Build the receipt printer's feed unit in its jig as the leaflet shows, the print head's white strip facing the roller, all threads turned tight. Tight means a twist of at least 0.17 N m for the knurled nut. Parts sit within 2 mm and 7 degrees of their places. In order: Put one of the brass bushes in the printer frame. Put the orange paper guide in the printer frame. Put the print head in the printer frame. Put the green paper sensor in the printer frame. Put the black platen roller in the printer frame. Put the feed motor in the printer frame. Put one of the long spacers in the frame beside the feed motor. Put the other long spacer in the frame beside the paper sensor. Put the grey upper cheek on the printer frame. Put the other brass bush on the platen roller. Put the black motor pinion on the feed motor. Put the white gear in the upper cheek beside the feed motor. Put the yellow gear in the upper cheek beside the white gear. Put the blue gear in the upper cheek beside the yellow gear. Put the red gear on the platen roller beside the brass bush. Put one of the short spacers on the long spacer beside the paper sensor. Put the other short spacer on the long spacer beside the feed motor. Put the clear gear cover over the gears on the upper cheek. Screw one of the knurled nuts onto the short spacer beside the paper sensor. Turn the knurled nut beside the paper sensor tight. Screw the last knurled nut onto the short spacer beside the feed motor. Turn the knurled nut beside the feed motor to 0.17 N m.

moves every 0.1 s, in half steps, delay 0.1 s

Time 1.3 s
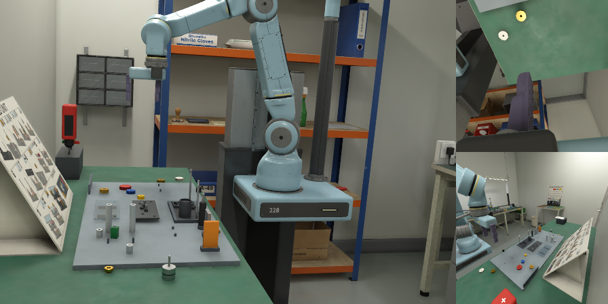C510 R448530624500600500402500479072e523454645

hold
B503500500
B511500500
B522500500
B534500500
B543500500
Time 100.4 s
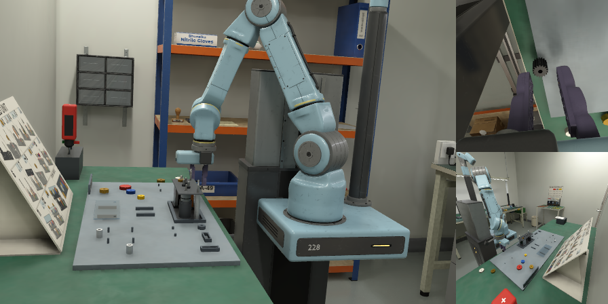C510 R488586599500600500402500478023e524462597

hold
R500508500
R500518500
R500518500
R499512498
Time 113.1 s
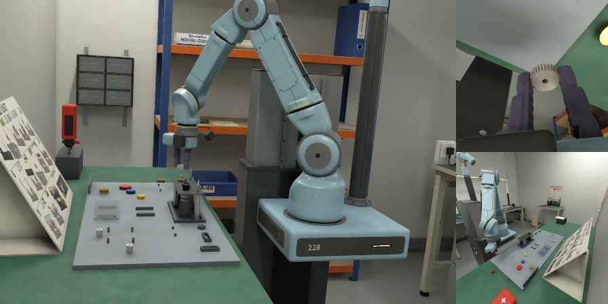C510 R474577611500600500417500555024e518462584

R516456391500470500500
R516456391499472498500
R516456391499472498500
R517458392500472500500
R516460391500472500500
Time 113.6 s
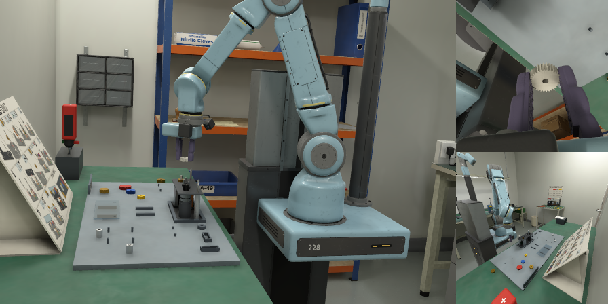C510 R479565581500600500405500531024e533454570

R516478388499472498500
R515498386499470498500
R516516394500472500500
R515528405500476500500
R511534434499484498500
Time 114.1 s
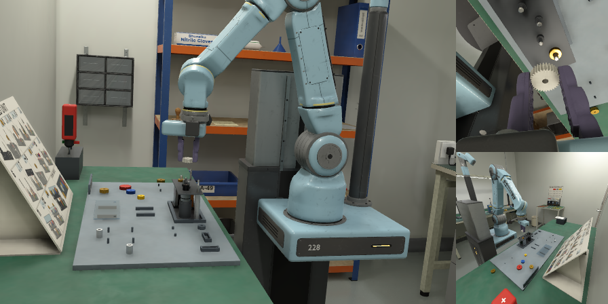C510 R483561551500600501400500504024e540453563

R505534468497492500500
R501522489498496501500
R500508497
hold
hold
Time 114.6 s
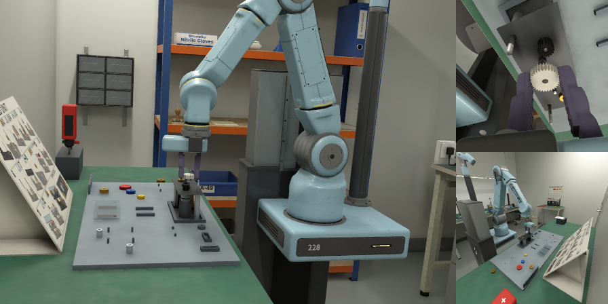C510 R484567542500600501400500495024e534454559

hold
hold
R500502500
R500508500
R500512500
R500512500
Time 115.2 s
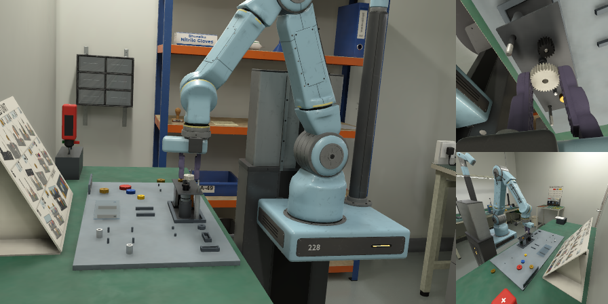C510 R484568542500600500400500496024e534454559

R500510500
R500508500
R500508500
R500510500
R500510500
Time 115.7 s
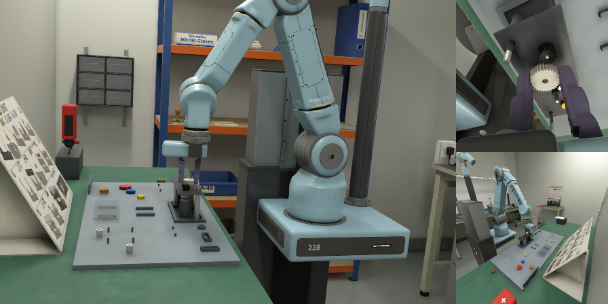C510 R484571542500600500400500496024e532455558

R500510500
hold
hold
R500504500
R498506501
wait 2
R500500500
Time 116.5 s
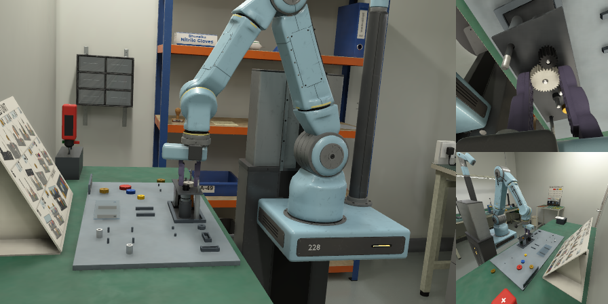C510 R484572542500600500400500496024e530456558

hold
hold
hold
R500500500500500500510
R500500500500500500505
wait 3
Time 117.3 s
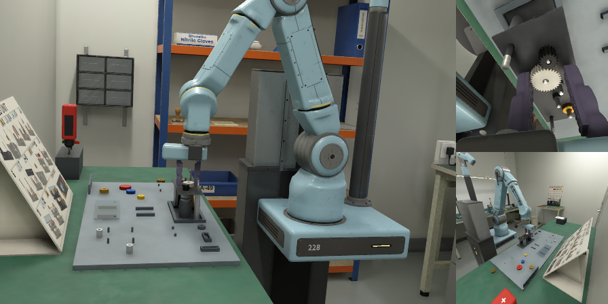C510 R484572542500600500400500496029e530456558

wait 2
R498484501
R497460503
R483450517
R458456540500500500497
R432476562
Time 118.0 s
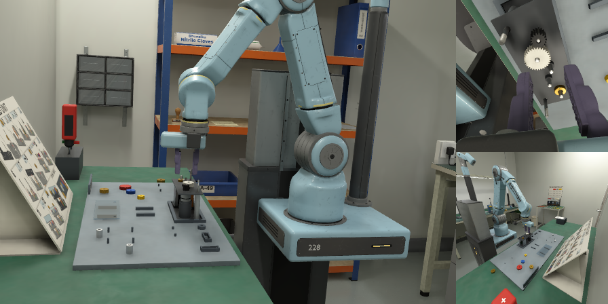C510 R482565544500600500400500496029e535454560

R417502576
R413532577
R419560572
R424578568
R430582563
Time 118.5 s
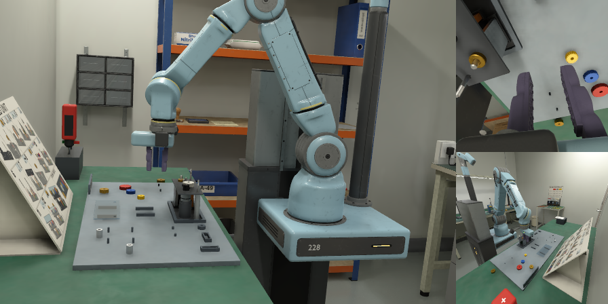C510 R460571564501600500400501496026e519460565

R449574548
R470562527
R488540510
R497518503
hold
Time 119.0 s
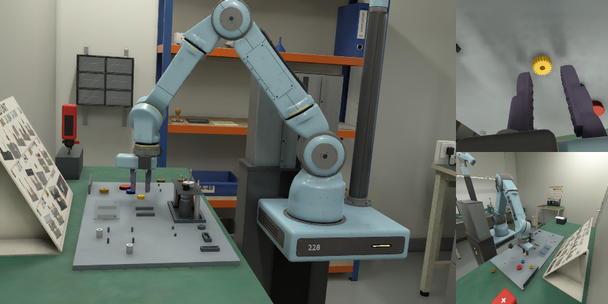C510 R451587573501600500400501495026e501471569

hold
hold
R500508500
R500514500
R499514498
R500510497
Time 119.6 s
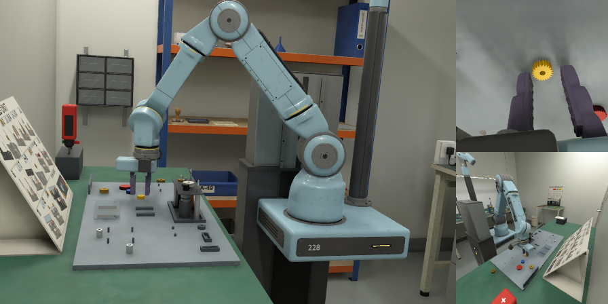C510 R451589573501600500400501495026e500472570

R499508498
R497508500
R498506501
hold
hold
